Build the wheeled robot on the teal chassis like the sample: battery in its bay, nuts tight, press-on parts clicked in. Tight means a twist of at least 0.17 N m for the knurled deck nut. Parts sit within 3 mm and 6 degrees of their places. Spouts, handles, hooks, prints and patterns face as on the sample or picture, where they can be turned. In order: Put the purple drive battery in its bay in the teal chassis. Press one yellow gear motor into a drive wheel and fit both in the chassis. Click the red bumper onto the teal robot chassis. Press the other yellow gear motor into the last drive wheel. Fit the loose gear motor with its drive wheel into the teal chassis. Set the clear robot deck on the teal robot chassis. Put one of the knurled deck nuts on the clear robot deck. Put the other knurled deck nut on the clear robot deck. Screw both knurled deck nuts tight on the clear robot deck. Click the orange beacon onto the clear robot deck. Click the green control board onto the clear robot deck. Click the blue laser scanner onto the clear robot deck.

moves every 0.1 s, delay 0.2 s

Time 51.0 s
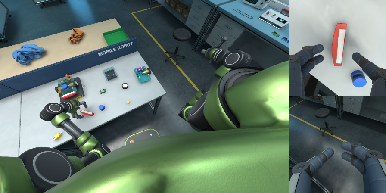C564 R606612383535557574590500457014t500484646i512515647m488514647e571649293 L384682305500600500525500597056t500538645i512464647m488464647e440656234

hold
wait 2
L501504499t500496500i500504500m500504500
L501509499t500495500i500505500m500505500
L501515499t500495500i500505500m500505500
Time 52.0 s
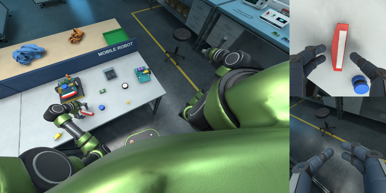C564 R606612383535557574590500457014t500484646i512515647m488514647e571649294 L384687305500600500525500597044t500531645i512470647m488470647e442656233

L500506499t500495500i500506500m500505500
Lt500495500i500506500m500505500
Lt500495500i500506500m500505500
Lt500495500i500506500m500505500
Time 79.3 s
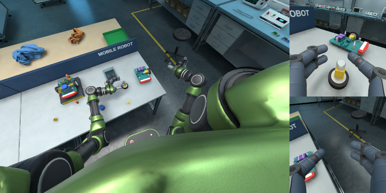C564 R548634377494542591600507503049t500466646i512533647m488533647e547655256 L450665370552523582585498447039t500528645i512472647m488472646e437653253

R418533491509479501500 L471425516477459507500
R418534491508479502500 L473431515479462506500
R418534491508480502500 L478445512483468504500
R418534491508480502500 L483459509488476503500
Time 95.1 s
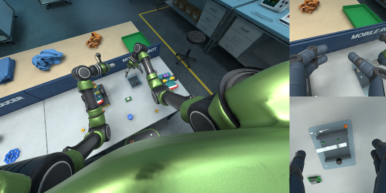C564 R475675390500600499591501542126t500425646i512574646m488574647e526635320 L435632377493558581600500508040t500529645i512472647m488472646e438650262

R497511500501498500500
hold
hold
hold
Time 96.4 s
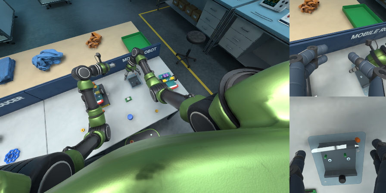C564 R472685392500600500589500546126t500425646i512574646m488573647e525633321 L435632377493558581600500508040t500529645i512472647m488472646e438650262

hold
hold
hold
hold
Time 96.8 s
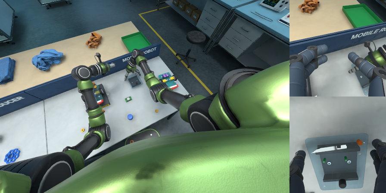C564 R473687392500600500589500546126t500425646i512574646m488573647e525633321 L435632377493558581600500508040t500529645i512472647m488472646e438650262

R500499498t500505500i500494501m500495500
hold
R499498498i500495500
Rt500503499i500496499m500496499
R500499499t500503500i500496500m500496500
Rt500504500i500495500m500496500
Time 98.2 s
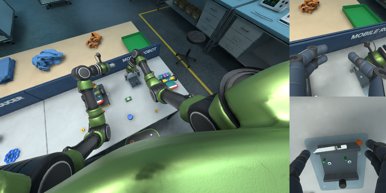C564 R472687392500600500589500546108t500436646i512562647m488562647e525633321 L435632377493558581600500508040t500529645i512472647m488472646e438650262

R500498499
R500495499
R500490500
R501482503
R503473507500501500500
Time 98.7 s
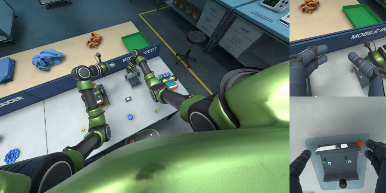C564 R472687392500600500589500546107t500437646i512562647m488562647e525633321 L435632377493558581600500508040t500529645i512472647m488472646e438650262

R505461513500503500500
R506452519500504500500
R507450522500505500500
R507453523500505500500
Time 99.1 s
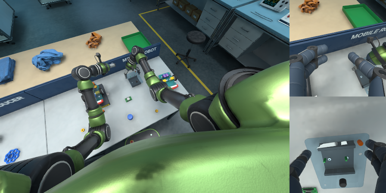C564 R473678395500600500589500545107t500437646i512561647m488562647e524631324 L435632377493558581600500508040t500529645i512472647m488472646e438650262

R507462519500504500500
R505472514500503500500
R503483507
R502491503
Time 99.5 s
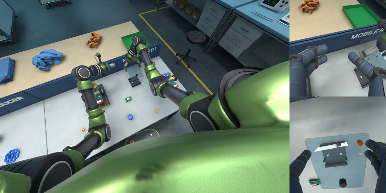C564 R475664402500600500592500540107t500437646i512561647m488562647e524625330 L435632377493558581600500508040t500529645i512472647m488472646e438650262

hold
hold
hold
hold
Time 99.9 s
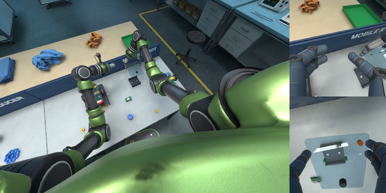C564 R476661403500600500592500539107t500437646i512561647m488562647e524624331 L435632377493558581600500508040t500529645i512472647m488472646e438650262

B497495500
B492485500
B486474500
B480465500
B475457499
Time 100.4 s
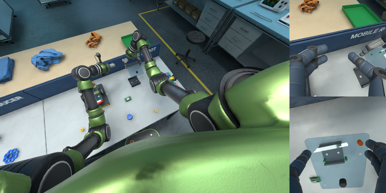C564 R477661403500600500592500539107t500437646i512561647m488562647e528624330 L436633377494558581600499508040t500529645i512472647m488472646e443650261

B472450499
B470445499
B468443500
B468443499
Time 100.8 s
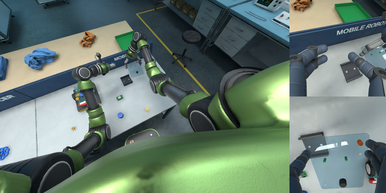C564 R476661403500600500592500539107t500437646i512561647m488562647e528624331 L436632377494558581600500508040t500529645i512472647m488472646e442650261

B469444499
B470447499
B473452500
B477460500
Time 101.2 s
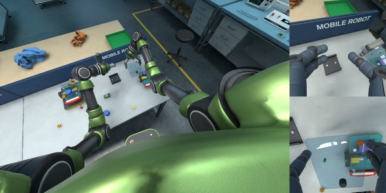C564 R475661403500600500592500539107t500437646i512561647m488562647e527624331 L435632377493558581600500508040t500529645i512472647m488472646e441650261

B482468500
B488478499
B494488499
hold
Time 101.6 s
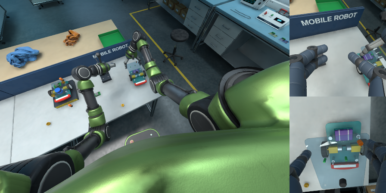C564 R475661404499600500592501539107t500437646i512561647m488562647e523624332 L434632377493558581600500508040t500529645i512472647m488472646e437650262

hold
hold
hold
hold
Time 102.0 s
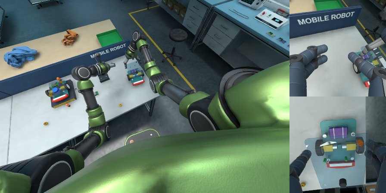C564 R475661403500600500592500539107t500437646i512561647m488562647e524624331 L435632377493558581600500508040t500529645i512472647m488472646e438650262

hold
hold
hold
hold
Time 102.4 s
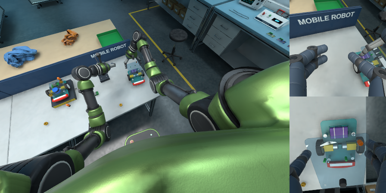C564 R475661403500600500592500539107t500437646i512561647m488562647e524624331 L435632377493558581600500508040t500529645i512472647m488472646e438650262

hold
hold
hold
R501504502500501500500
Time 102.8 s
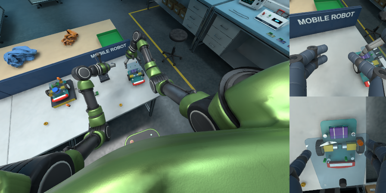C564 R476661403500600500592500539107t500437646i512561647m488562647e524624331 L435632377493558581600500508040t500529645i512472647m488472646e438650262

R500510505
R500518508500502500500
R500524509500502501500
R500528509500502501500
R501528508500502501500
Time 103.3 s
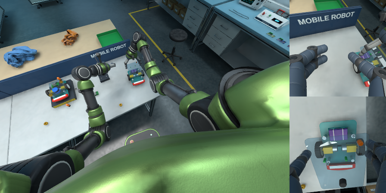C564 R476665405500600500593500538107t500437646i512561647m488562647e524623332 L435632377493558581600500508040t500529645i512472647m488472646e438650262

R501523505
R501517502500501500500
R500510500
hold
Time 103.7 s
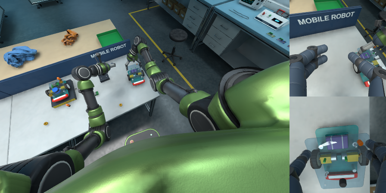C564 R476674408499600499593501536107t500437646i512561647m488562647e524621333 L435632377493558581600500508040t500529645i512472647m488472646e438650262

hold
hold
hold
R500500499499500500500
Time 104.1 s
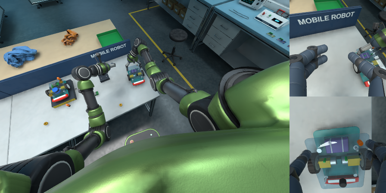C564 R475676408499600500593501536107t500437646i512561647m488562647e524621334 L435632377493558581600500508040t500529645i512472647m488472646e438650262

R499501499498500499500
R499503499
R498504499498499499500
R499505499498499499500
R499506499
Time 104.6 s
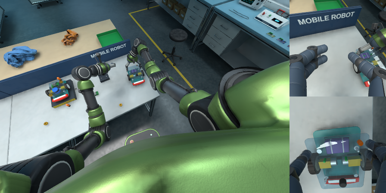C564 R475677408500600498593501536107t500437646i512561647m488562647e523620335 L435632377493558581600500508040t500529645i512472647m488472646e438650262

R500507499
R500506499
R500506499
R501506498
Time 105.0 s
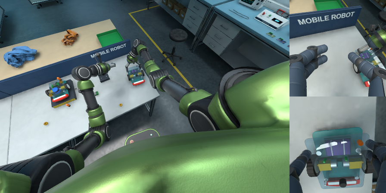C564 R475679408500600496593501537107t500437646i512561647m488562647e523618336 L435632377493558581600500508040t500529645i512472647m488472646e438650262

R501506498
R501506498
R500504499
hold
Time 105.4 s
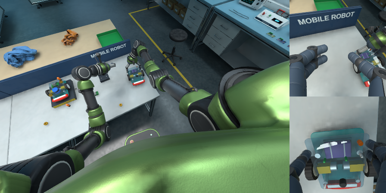C564 R475682408501600496593501537107t500437646i512561647m488562647e523618336 L435632377493558581600500508040t500529645i512472647m488472646e438650262

hold
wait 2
Rt500516502i500486502m500487502
R501499498t500499500i500500501m500500501
R501498498t500499500i500502500m500502500
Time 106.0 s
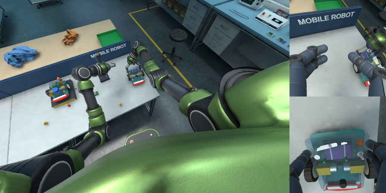C564 R475682408500600496593501537107t500437646i512562647m488562647e522617337 L435632377493558581600500508040t500529645i512472647m488472646e438650262

R501497498t500498500i500502500m500502500
R501492498t500497500i500503500m500503500
R500486499t500495500i500506500m500505500
R500477499
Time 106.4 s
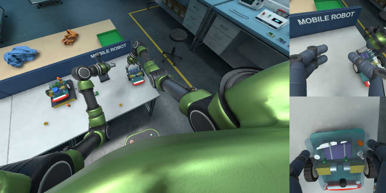C564 R475682408501600496593501537113t500434646i512564647m488565647e523618336 L435632377493558581600500508040t500529645i512472647m488472646e438650262

R500470499i500502500
R500470498
R501475498
R501484498
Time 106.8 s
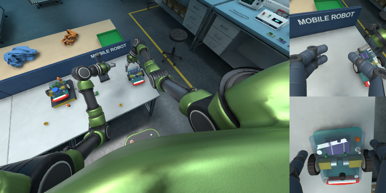C564 R475675408500600496593501537123t500430646i512570647m488569647e523618336 L435632377493558581600500508040t500529645i512472647m488472646e438650262

hold
hold
R500498499
hold
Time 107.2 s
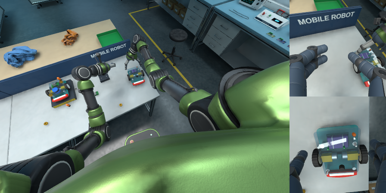C564 R475670408500600496593501536123t500430646i512569647m488569647e523618336 L435632377493558581600500508040t500529645i512472647m488472646e438650262

hold
R499496495t500504500i500496500m500496500 L495501495499498499500t500504500i500495500m500495500
R498494490t500512500i500488500m500489500 L488503490498497498500t500505500
R495491478500499500500t500512500i500488500m500489500 L477507481496494496500
R491489465501497500500t500511500i500489500m500489500 L466510473494491495500
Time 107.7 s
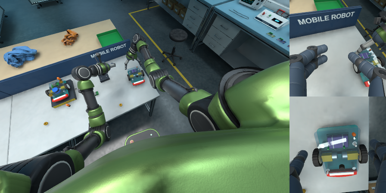C564 R475670408501600496593501536117t500432646i512566647m488567647e523619335 L435632377493559581600499509044t500531645i512470647m488470646e438650261

R486489449501496500500t500511500i500489500m500489500 L454515464492487493500m500499500
R481490435501495500500t500511500i500488500m500489500 L445517458490484492500
R479494425500494500500t500511500i500489500m500489500 L439519454489482491500
R477497419500494500500t500511500i500488500m500489500 L436520452489482490500
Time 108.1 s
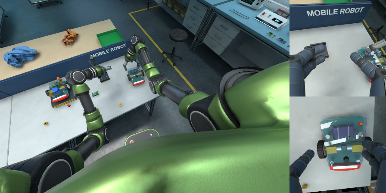C564 R471667397500600497592501539087t500447646i512551647m488552647e522629325 L423636368489564576598494519049t500534645i512467647m488468646e436652255

R477501417500494500500t500511500i500488500m500489500 L435521452489482490500
R477504417500494501500t500510500i500490500m500489500 L435521452488481490500
R478507416500493501500t500507499i500495499m500495499 L436521452488481490500
R478509417500493501500t500503500i500497500m500497500 L436521451488481490500
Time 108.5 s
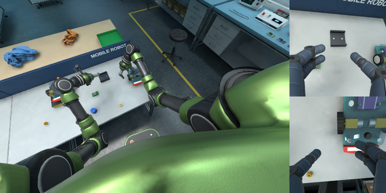C564 R464666372500600498589500545060t500461646i512537647m488539647e523641309 L403643353483574565591487539050t500534645i512467647m488468646e433653249

R478512417501493500500t500506499i500495499m500495499 L436522451488481490500
R478515420501494500500t500514497i500489498m500488498 L435521451488482490500
R480519426500494500500t500499500i500501500m500499500 L435521452488482490500
R483523436500495500500t500495501i500504501 L435521452488482491500
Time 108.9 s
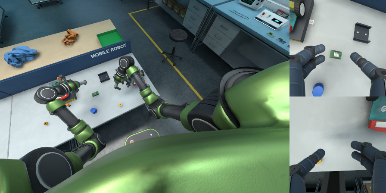C564 R457669346500600500586500552047t500468645i512531646m488533646e525648294 L382650338480584550579483559050t500534645i512467647m488468646e429653246

R488526451 L435521452488481491500
R492526465500497501500 L436521452488481491500
R496522479 L436520452488481490500
R499517489 L435520452488481490500
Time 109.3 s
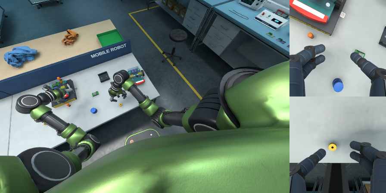C564 R452676327501600500583499556049t500466645i512533647m488532646e529652284 L361658322482592535564484575050t500534645i512467647m488467646e421651246

R500510496 L435520451488482490500
L435521451488482491500
L435521451488482491500
L437521453488482491500
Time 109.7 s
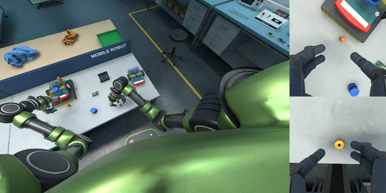C564 R451682323500600500582500557049t500466646i512533647m488533647e530652282 L340665307488597520546488588050t500534645i512467647m488467646e409647246

L442523457489483492500
L450525462491485493500
L462525470493489495500
L473524479495492497500
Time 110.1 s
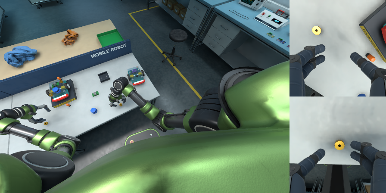C564 R451682323500600500582500557049t500466646i512533647m488533647e531652282 L320673292496600506527496596050t500534645i512467647m488467646e396640245

L485520487
L494516494
L498509497499499500500
hold
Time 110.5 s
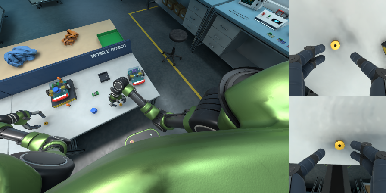C564 R451682323500600500582500557049t500466646i512533647m488533647e531652282 L312680285500600500518500598050t500534645i512467647m488467646e392636244

L501500500500500500500
hold
hold
hold
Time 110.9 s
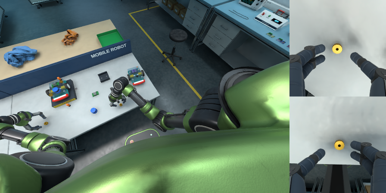C564 R451682323500600500582500557049t500466646i512533647m488533647e531652282 L311682285500600500518500598050t500534645i512467647m488467646e391636244

hold
L502498500
R502500500
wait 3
R502504500t500504500i500496500m500496500 L501503499t500496500i500504500m500504500
R502508500t500505500i500495500m500495500 L501508499t500495500i500505500m500505500
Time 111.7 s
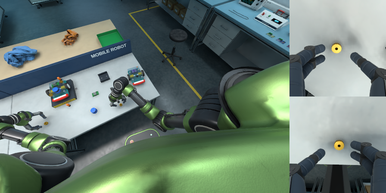C564 R451682323500600500582500557049t500466646i512533647m488533647e531652282 L312682285500600500518500598050t500534645i512467647m488467646e391636245

R502513500t500505500i500495500m500495500 L501514499i500505500m500505500
R502516500t500505500i500495500m500495500 L501516499t500495500i500505500m500505500
R502516500t500505500i500495500m500495500 L501515499t500495500i500505500m500505500
R501514500t500505500i500495500m500495500 L501513499t500495500i500505500m500505500
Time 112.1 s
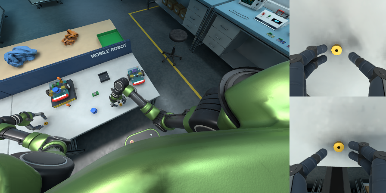C564 R451686323500600500582500557039t500472646i512528647m488527647e532653282 L311686285500600500518500598039t500529645i512473647m488473646e392637244

R501510499t500505500i500495500m500495500 L501509499t500495500i500505500m500505500
R501506499500500500500t500505500i500495500m500495500 L501506500t500496500i500505500m500505500
Rt500505500i500495500m500495500 Lt500496500i500505500m500505500
Rt500505500i500495500m500495500 Lt500496500i500505500m500505500
